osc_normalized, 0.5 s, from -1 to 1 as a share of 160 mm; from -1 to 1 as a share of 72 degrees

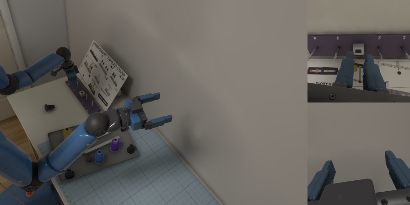R 612 -300 582, 98 -17 9, -17 -99 1, 94. L 514 372 133, 17 -2 -98, 9 100 -1, 21. Base. Camera 208 -698 1198, 46 51 -73, 84 -52 17

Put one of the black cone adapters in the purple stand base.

[0.000, -0.003, -0.001, 0.000, 0.000, 0.000, -1.00, 0.001, -0.003, 0.001, 0.000, 0.000, 0.000, 0.56, 0.130, -0.743, 0.069]
